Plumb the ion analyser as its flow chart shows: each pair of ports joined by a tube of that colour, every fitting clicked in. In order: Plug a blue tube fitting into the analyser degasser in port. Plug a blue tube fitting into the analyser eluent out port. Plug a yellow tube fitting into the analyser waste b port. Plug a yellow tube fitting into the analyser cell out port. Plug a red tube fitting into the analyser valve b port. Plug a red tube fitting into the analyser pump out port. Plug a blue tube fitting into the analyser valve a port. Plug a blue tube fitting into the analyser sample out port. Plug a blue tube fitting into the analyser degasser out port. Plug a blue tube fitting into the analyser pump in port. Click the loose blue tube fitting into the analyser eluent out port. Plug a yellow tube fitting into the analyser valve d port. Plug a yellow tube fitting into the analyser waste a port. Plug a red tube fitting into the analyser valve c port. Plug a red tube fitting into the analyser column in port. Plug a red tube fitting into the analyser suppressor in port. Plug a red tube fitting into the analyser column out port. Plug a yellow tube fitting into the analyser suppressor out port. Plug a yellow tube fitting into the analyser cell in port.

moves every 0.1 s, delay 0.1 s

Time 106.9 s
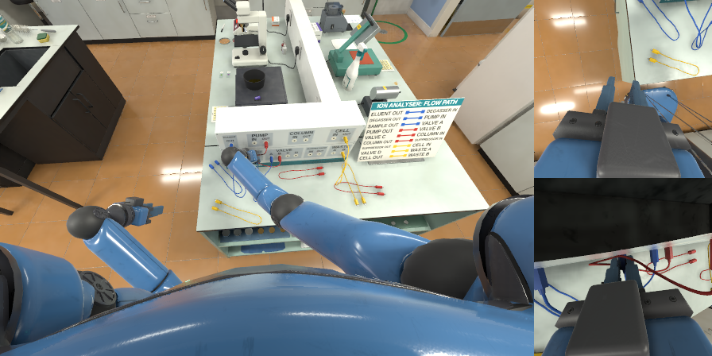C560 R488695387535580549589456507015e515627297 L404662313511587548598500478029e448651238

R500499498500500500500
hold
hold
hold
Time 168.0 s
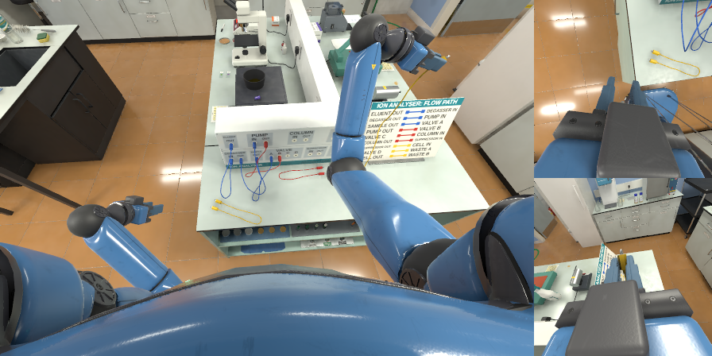C560 R610573378594532512512500401015e554616321 L403662315511587549598500478029e448651238

hold
hold
hold
hold
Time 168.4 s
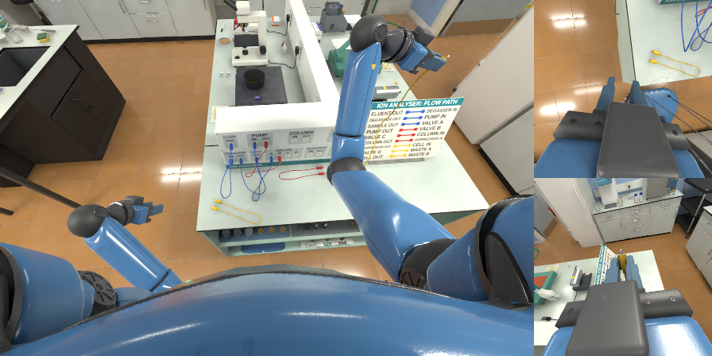C560 R610573378594532512512500401015e554616321 L403662315511587549598500478029e448651238

hold
hold
hold
hold
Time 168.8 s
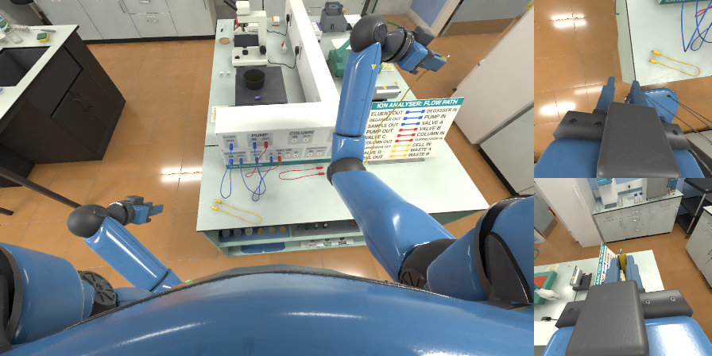C560 R610573378594532512512500401015e554616321 L403662315511587549598500478029e448651238

hold
hold
hold
hold
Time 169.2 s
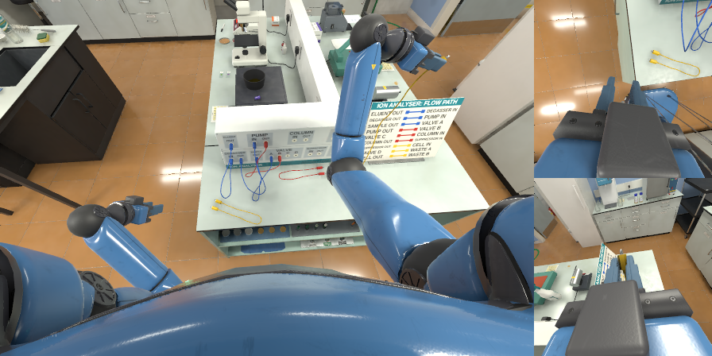C560 R610573378594532512512500401015e554616321 L403662315511587549598500478029e448651238

hold
hold
hold
hold
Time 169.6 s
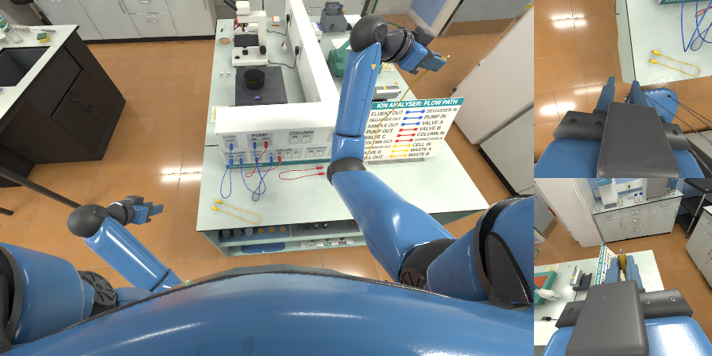C560 R610573378594532512512500401015e554616321 L403662315511587549598500478029e448651238

hold
hold
hold
hold
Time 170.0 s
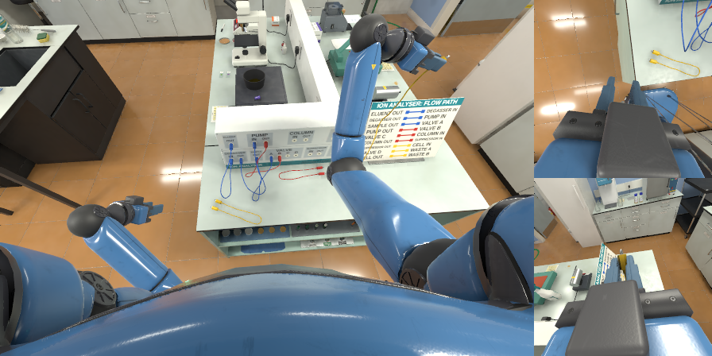C560 R610573378594532512512500401015e554616321 L403662315511587549598500478029e448651238

hold
hold
hold
hold
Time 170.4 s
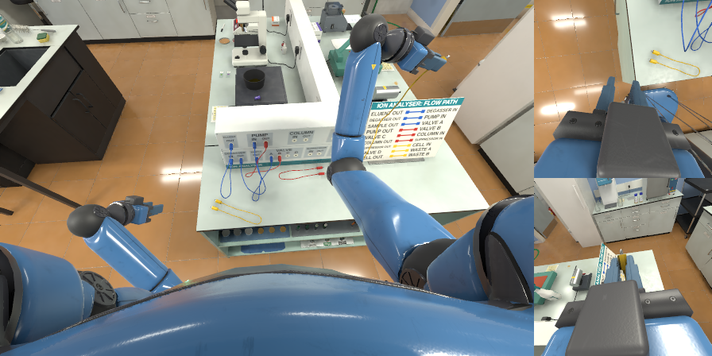C560 R610573378594532512512500401015e554616321 L403662315511587549598500478029e448651238

hold
hold
hold
hold
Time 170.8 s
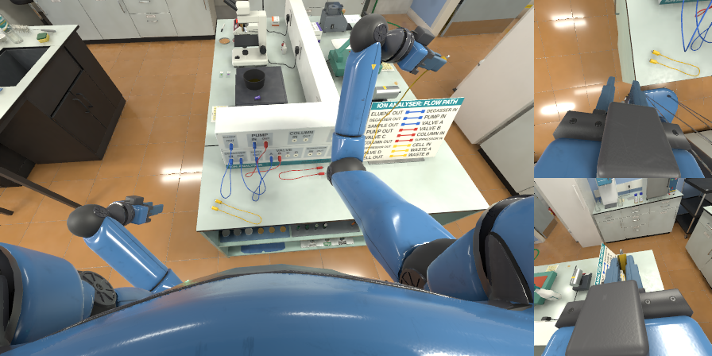C560 R610573378594532512512500401015e554616321 L403662315511587549598500478029e448651238

hold
hold
hold
hold
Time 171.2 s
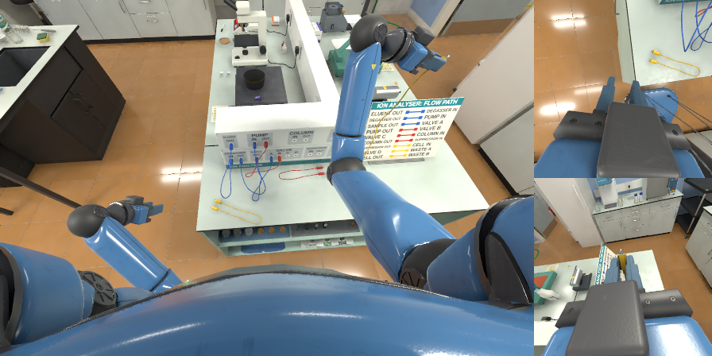C560 R610573378594532512512500401015e554616321 L403662315511587549598500478029e448651238

hold
hold
hold
hold
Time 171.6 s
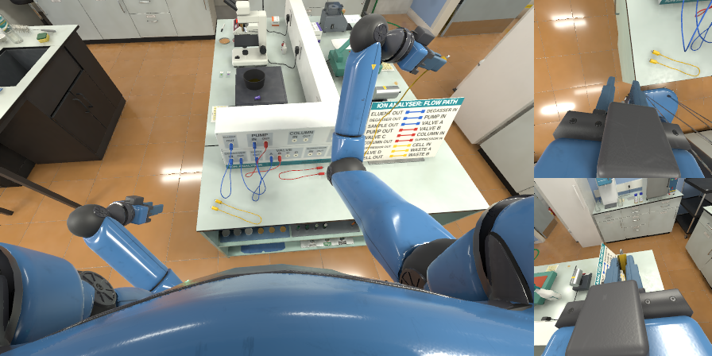C560 R610573378594532512512500401015e554616321 L403662315511587549598500478029e448651238

hold
R499500499
hold
R498501498
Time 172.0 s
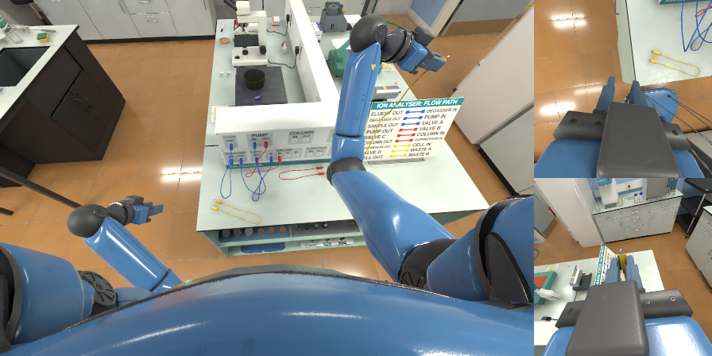C560 R610574378594532512512500401015e554616321 L403662315511587549598500478029e448651238

R497502497500501499500
R497503491501501498500
R496504482501501498500
R495506471501502497500
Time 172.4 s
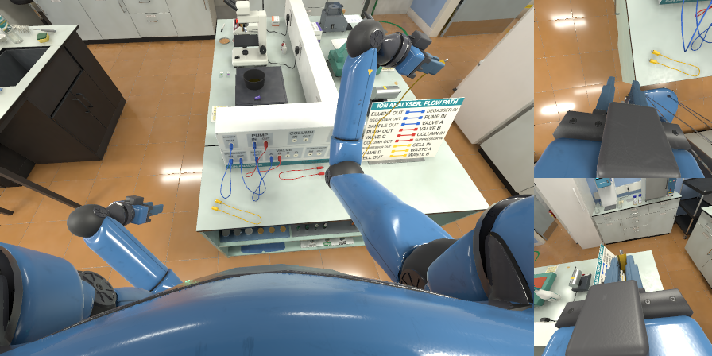C560 R609575375595530511511501401015e553618319 L403662315511587549598500478029e448651238

R493507463502503496500
R489509459502503496500
R484511458501503495500
R478512463500503494500
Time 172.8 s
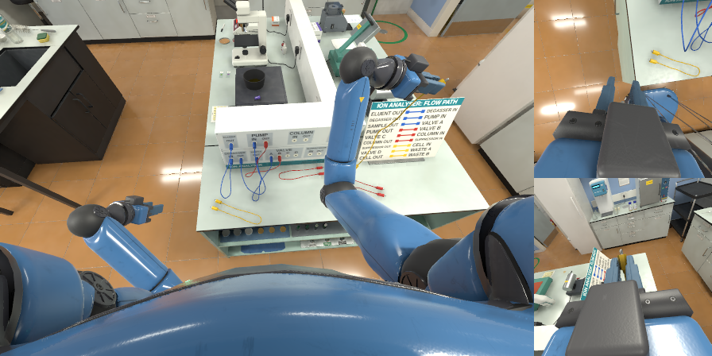C560 R604579357597524509508503400015e549631307 L403662315511587549598500478029e447651238

R472513470500503493500
R468515474499502493500
R465516474499500493500
R462514473499495494500
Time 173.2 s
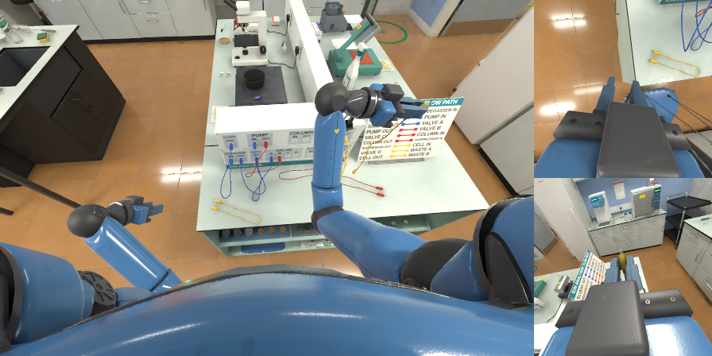C560 R592585346599515507507502400015e544638296 L403662315511587549598500478029e448651238

R460511474499489496500
R460507486499484500500
R460502500499482504500
R462501510499483505500
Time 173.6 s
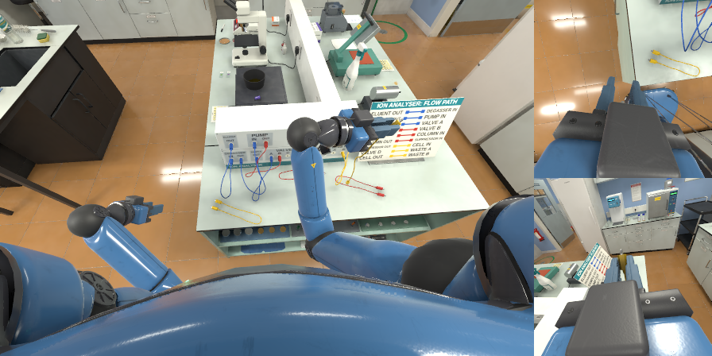C560 R575589338596512525525500403015e539645280 L403662315511587549598500478029e447651239

R464501514498484505500
R467503518498486504500
R470505520498489503500
R474511518499491503500
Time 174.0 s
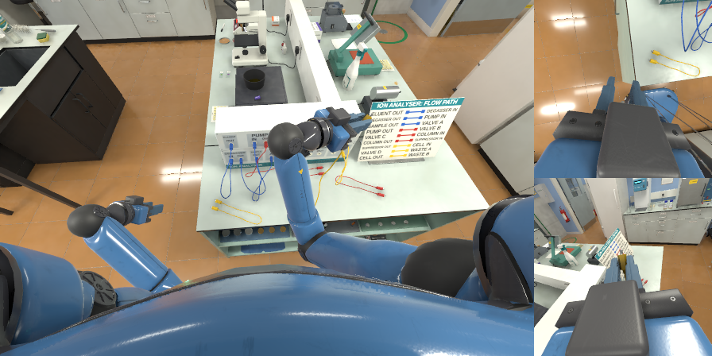C560 R558590345586519547548500412015e533644279 L403662315511587549598500478029e448651238

R477519516500493502500
R484537512
R490551508501501500500
R496547506500501500500
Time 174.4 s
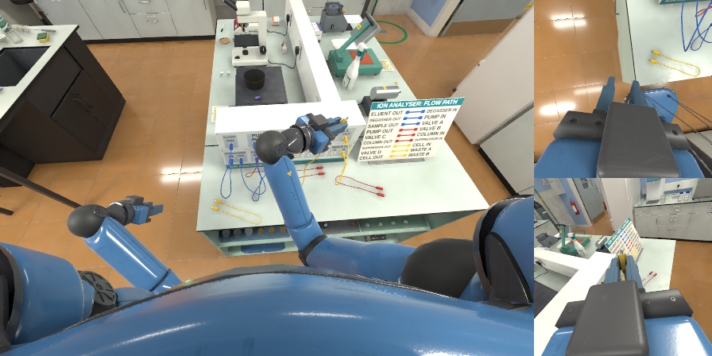C560 R551602351583520551552501415015e534645276 L403662315511587549598500478029e448651238

R498537507497499501500
R497540513489494502500
R494549519481488502500
R492558522476483504500
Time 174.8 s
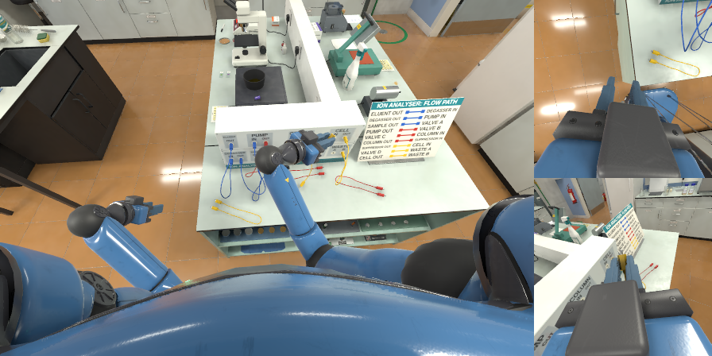C560 R549622356580527553557492418015e539648269 L403662315511587549598500478029e448651239

R492564522473479506500
R491566521472476508500
R489567519473475509500
R488566518476474511500
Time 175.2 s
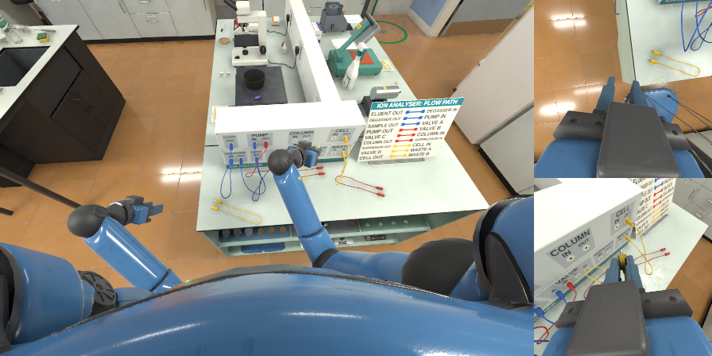C560 R544654366555560558583470453015e544649266 L403662315511587549598500478029e447651238

R487566517478474514500
R485564519481475517500
R485561521484478519500
R486551525488483518500
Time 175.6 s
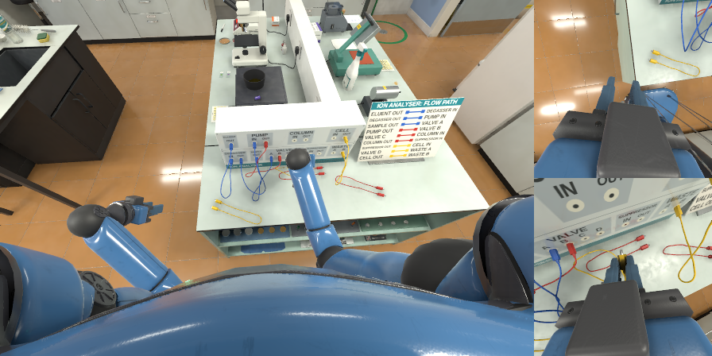C560 R538683375517585550598484494015e548649269 L403662315511587549598500478029e448651239

R488538527492487515500
R492522523495492510500
R496510517498496506500
R498502509
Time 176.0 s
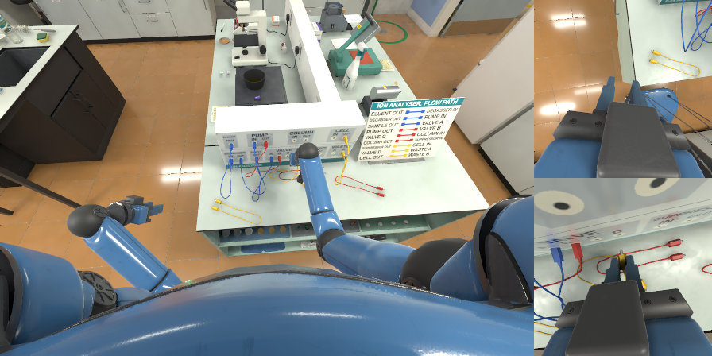C560 R535695384497590543600500507015e548646280 L403662314511587549598500478029e447651238

hold
hold
hold
R501500507
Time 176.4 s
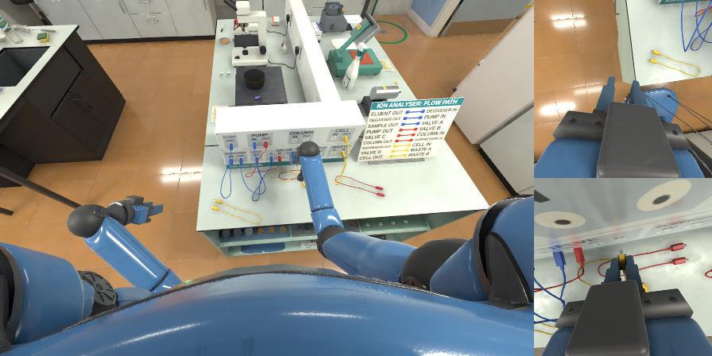C560 R535695385496590543600501508015e548646281 L403662315511587549598500478029e448651239

R502500513499500499500
R501500514500500499500
R500500513502500500500
R499500514505500500500
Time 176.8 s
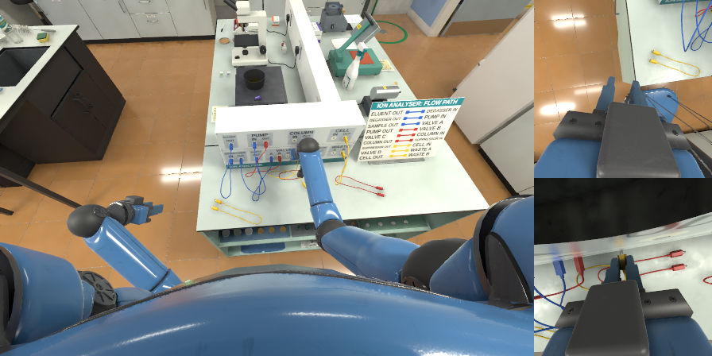C560 R535695390497590543600500508015e548644285 L403662315511587549598500478029e448651239

R499500517506500500500
R499500516503500500500
R500499511499500500500
R500499504499500500500
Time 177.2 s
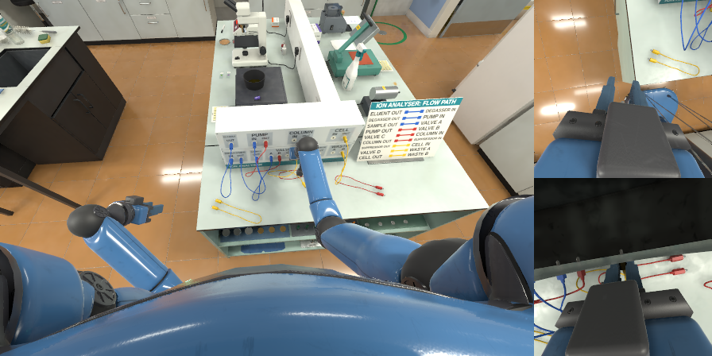C560 R535695393497590543600499508015e547643289 L403662315511586549598500478029e447651240

R500499498500500500500 L500501503
R500499497500500500500
hold
hold
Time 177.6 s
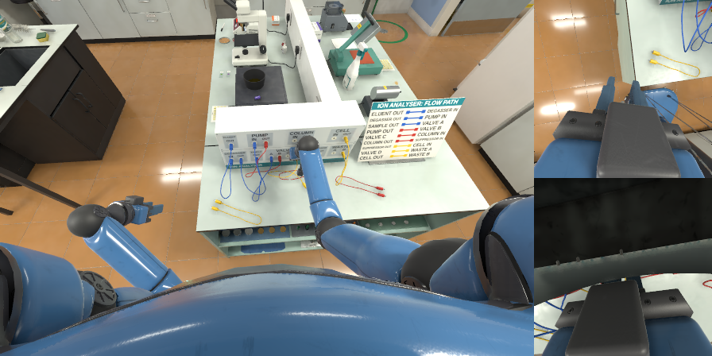C561 R535695390497591542600499508015e547643286 L403662314511587549598500478029e448651238

R500499499500500500514
hold
hold
hold
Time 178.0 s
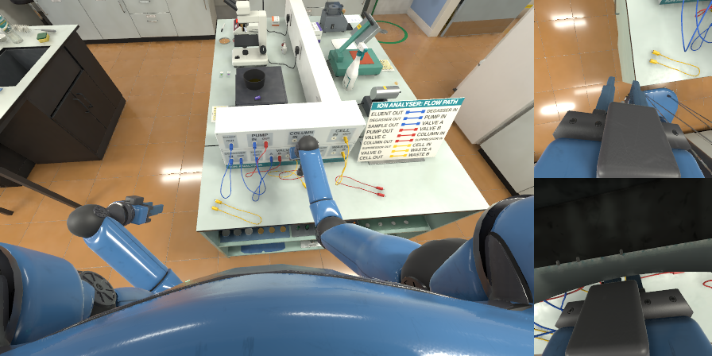C560 R535695391497590542600499508015e547643286 L403662314511587549598500478029e448651238

hold
R500499499
R500498498
R501493491
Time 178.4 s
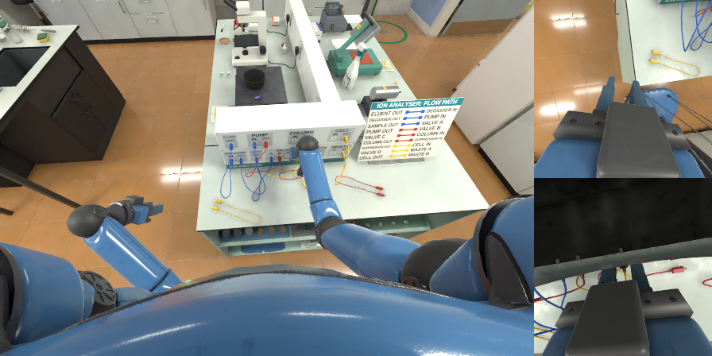C560 R535695390497591542600499508029e547643287 L403662315511587549598500478029e448651239

R502487483500499500500
R505485476499495500500
R510486471498490500500
R515490466497484499500
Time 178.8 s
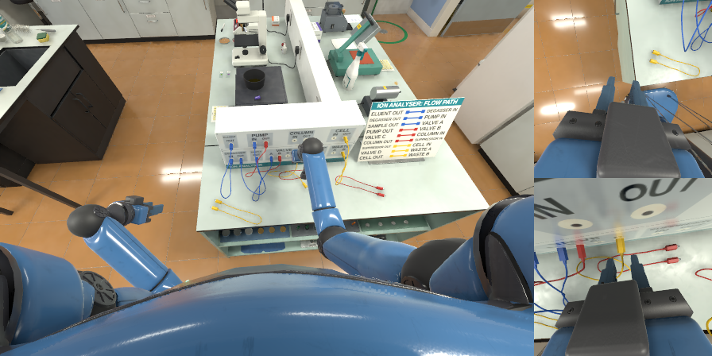C560 R537689382495591541599499514029e549646280 L403662315511587549598500478029e448651238

R518493463496480499500
R518498467497480499500
R515504473498482500500
R510507482499487500500
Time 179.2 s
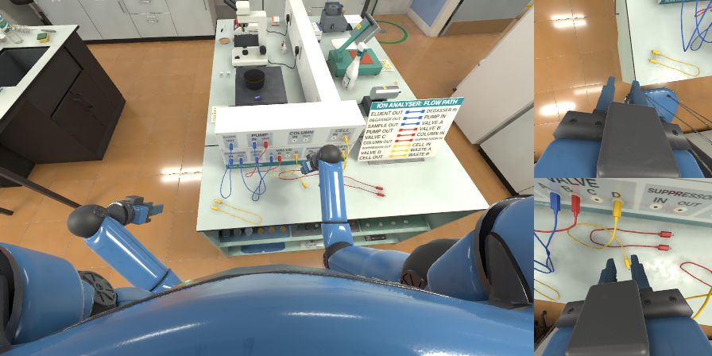C560 R544687367485592535591499541029e552649270 L403662315511587549598500478029e447651238

R505507491499493500500
R502504496
hold
hold
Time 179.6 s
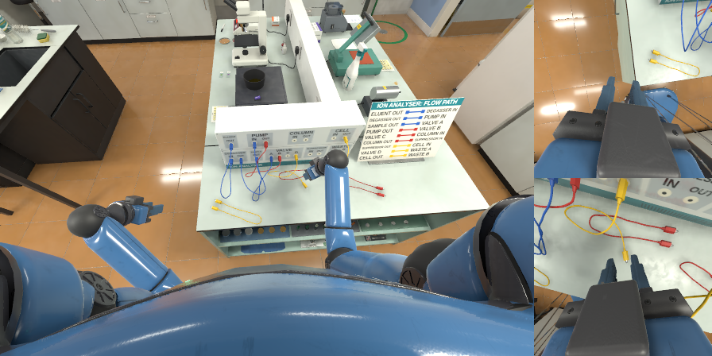C560 R546689363482593532587500549029e553650266 L403662315511587549598500478029e448651238

R500500500
hold
R500504500
R500512500
R501525500
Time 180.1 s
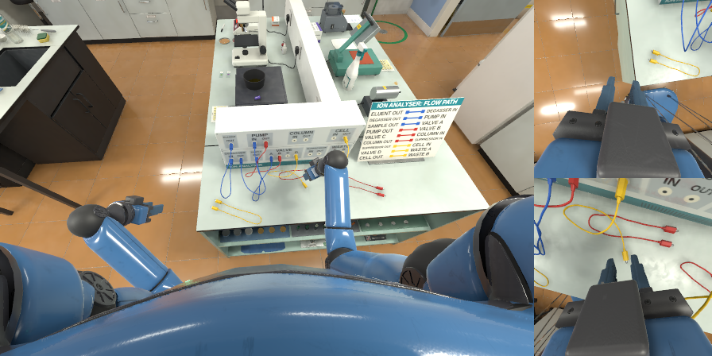C560 R546691364482593532587500549029e553650266 L403662315511587549598500478029e448651238

R501538499
R501540499
R500532499
R500524500501500500500
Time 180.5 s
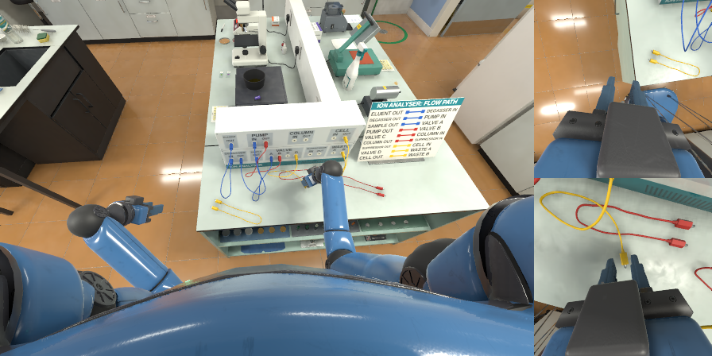C560 R546706363482593532587500549029e553650265 L403662315511587549598500478029e448651238

R500520500
R500515499
R500508499
R500503500
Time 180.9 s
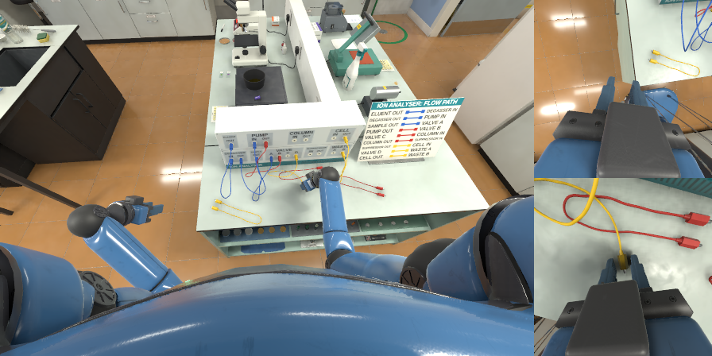C560 R546714363482593533587500549029e553650265 L403662315511587549598500478029e448651238

hold
hold
R500499500500500500472
hold
hold
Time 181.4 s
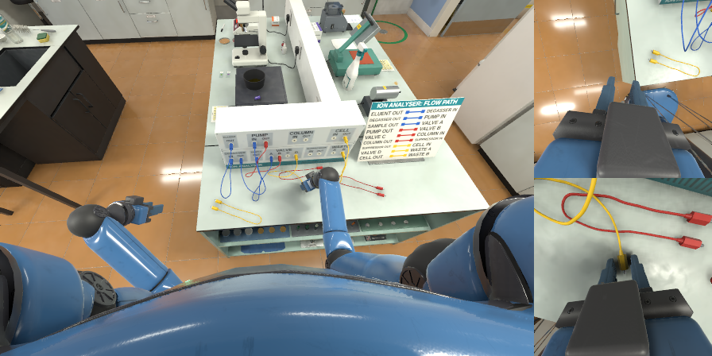C560 R546715363482593533587500549029e553650265 L403662315511587549598500478029e448651238

hold
hold
hold
R500498500
R500485500
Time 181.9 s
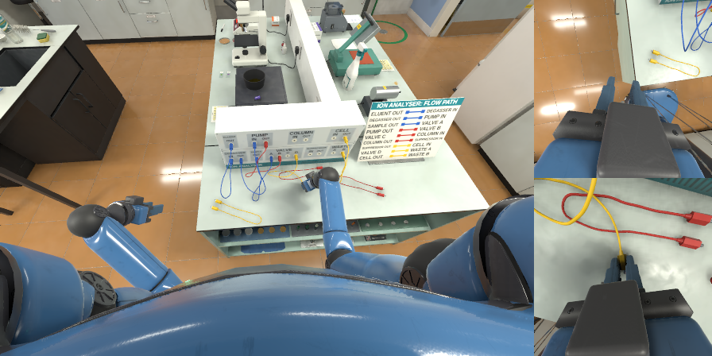C560 R546715363482593533587500549015e553650265 L403662315511587549598500478029e448651238

R500473499
R500479499
hold
hold
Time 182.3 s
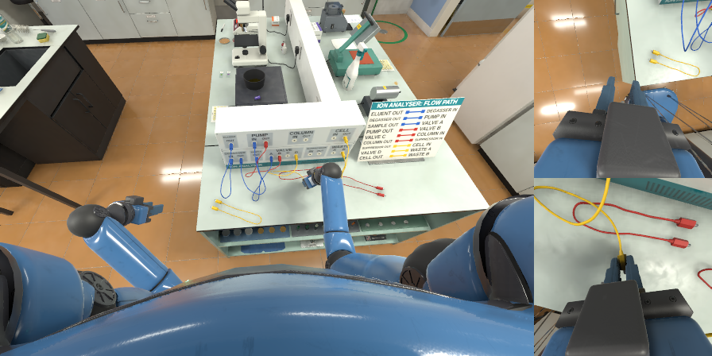C560 R546707363482593533587500549015e553650264 L403662315511587549598500478029e448651238

hold
hold
R500500495500496499500
R500499488499491499500
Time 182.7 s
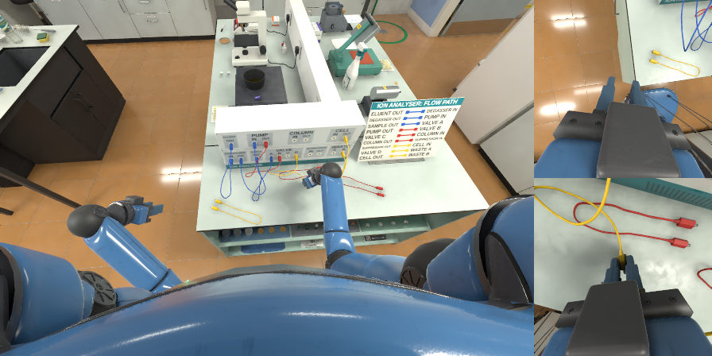C560 R546707363482593532587500550015e553650264 L403662315511587549598500478029e448651238

R499499478498483499500
R499499470498476499500
R500501465499472499500
R499502463500470500500
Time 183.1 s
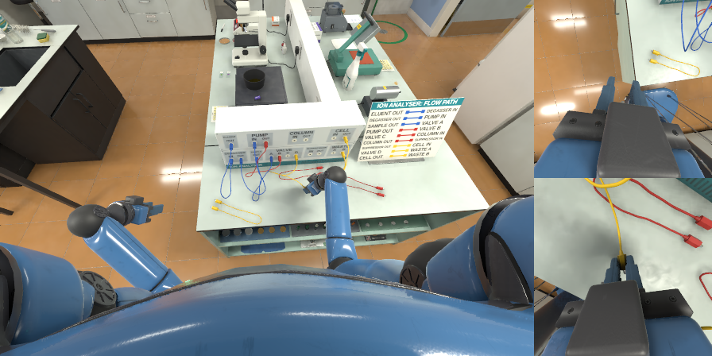C560 R546707352475594524569500573015e553651260 L403662315511587549598500478029e448651238

R499504463500470501500
R499506465500472502500
R500510474500479502500
R500512484500487501500
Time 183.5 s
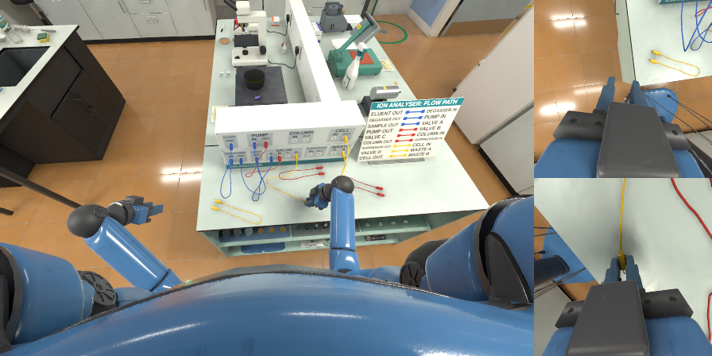C560 R546709337465593512532500595015e553651252 L403662315511587549598500478029e448651239

R500512493500494501500
R500512498500498500516
R500507500
hold
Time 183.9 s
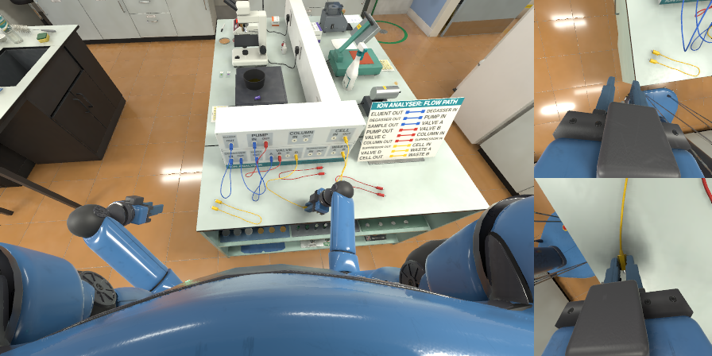C560 R546714334464593509524500597017e553651250 L403662315511587549598500478029e448651238

hold
R500498500
R500491500
R500483500
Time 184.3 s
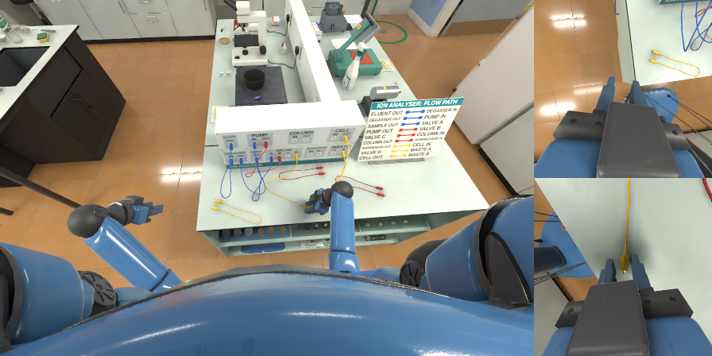C560 R546712334464593509524500597031e553651250 L403662315511587549598500478029e448651238

R500479500
R500479500
R500487499
hold
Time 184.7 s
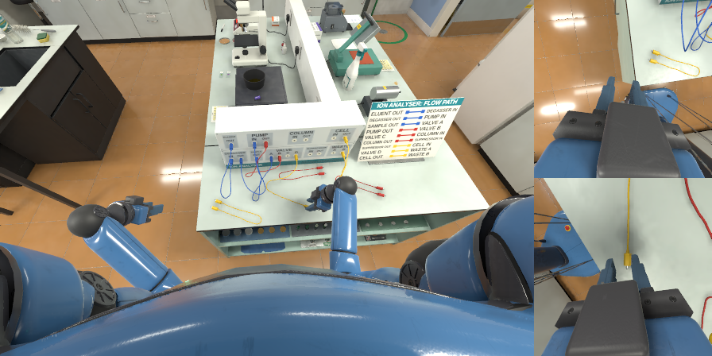C560 R546705334464593509524500597031e553651250 L403662315511587549598500478029e448651238

hold
R500500501
hold
hold
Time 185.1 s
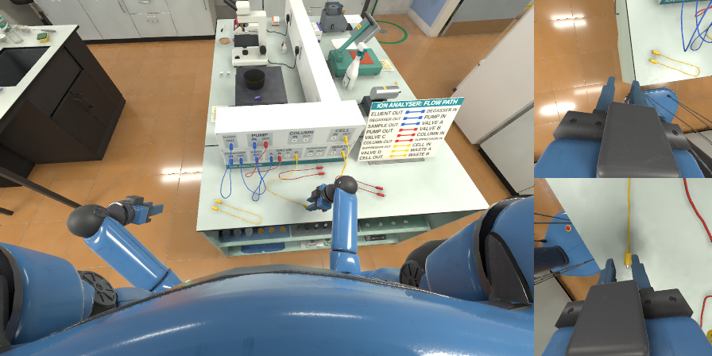C560 R546705334464593509524500597031e553651250 L403662315511587549598500478029e448651238

hold
R500499500
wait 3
R500500501498504500500
R500499501495511499500
R499498500491519497500
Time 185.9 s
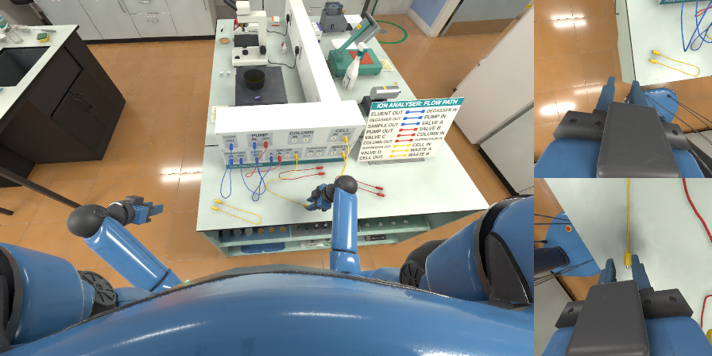C560 R546704334464593509526501596031e553651250 L403662315511587549598500478029e448651238

R500498500488527495500
R500498501488531495500
R500497501488533494500
R500497501488534494500
